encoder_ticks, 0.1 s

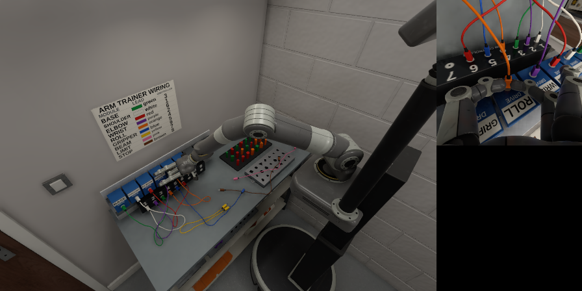R joints -53 59 -28 92 -55 -31 41, 679 450 176, 45 48 -75, -4 85 52, 6, tips 0 -18 157, 30 107 171, 0 12 159, -30 114 166. Torso joints 965. Base. Camera -53 759 1084, 56 -49 -67, -68 -74 -2
1445,2723,1726,3091,1421,1692,2510,6,0,-18,157,30,107,171,0,12,159,-30,114,166,965,0,0,2048

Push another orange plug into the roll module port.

1457,2732,1731,3066,1388,1701,2536,0,0,-1,147,30,102,173,0,-15,141,-30,107,170,965,0,0,2048
